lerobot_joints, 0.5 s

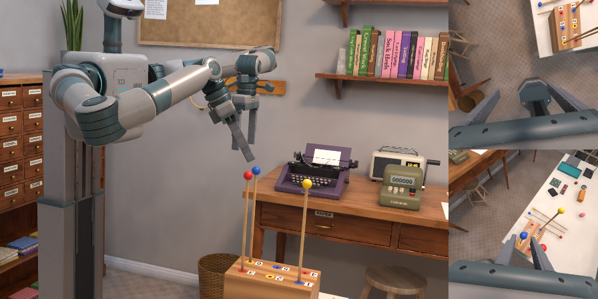R joints 79 44 -64 119 -110 88 -138, 636 -161 425, 45 23 -86, 47 -88 0, 39. L joints 106 33 -97 118 -77 86 -97, 509 119 404, 0 0 -100, 0 -100 0, 128. Torso joints 849. Camera 1140 -1491 705, -39 90 -19, 91 41 5
{"right_j1.pos": 78.9, "right_j2.pos": 43.9, "right_j3.pos": -63.7, "right_j4.pos": 119.3, "right_j5.pos": -109.6, "right_j6.pos": 88.2, "right_j7.pos": -137.7, "right_grip.pos": 30, "left_j1.pos": 106.0, "left_j2.pos": 33.5, "left_j3.pos": -97.0, "left_j4.pos": 118.0, "left_j5.pos": -77.5, "left_j6.pos": 85.5, "left_j7.pos": -96.8, "left_grip.pos": 100, "t1.pos": 848.8}

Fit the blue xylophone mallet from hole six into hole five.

{"right_j1.pos": 71.1, "right_j2.pos": 42.8, "right_j3.pos": -67.8, "right_j4.pos": 116.1, "right_j5.pos": -118.6, "right_j6.pos": 81.2, "right_j7.pos": -139.4, "right_grip.pos": 30, "left_j1.pos": 106.0, "left_j2.pos": 33.5, "left_j3.pos": -97.0, "left_j4.pos": 118.0, "left_j5.pos": -77.5, "left_j6.pos": 85.5, "left_j7.pos": -96.8, "left_grip.pos": 100, "t1.pos": 848.7}
